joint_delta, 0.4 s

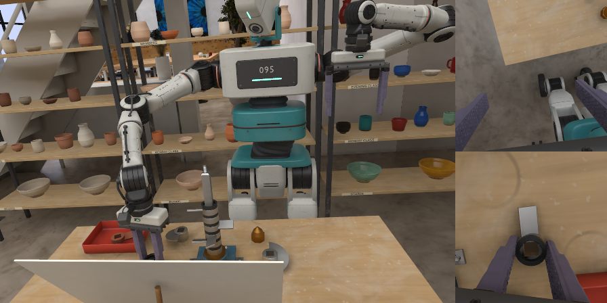R joints 75 39 -100 61 89 -68 -147, 557 -329 16, 0 0 -100, -17 -99 0, 41. L joints 138 64 -108 130 -58 97 -115, 300 249 358, 0 0 -100, 0 -100 0, 128. Torso joints 394. Base. Camera 1204 22 587, -92 -16 -35, -14 99 -8

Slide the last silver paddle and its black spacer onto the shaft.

R514512505521498484508489 L500501500501500500500500 B500500500
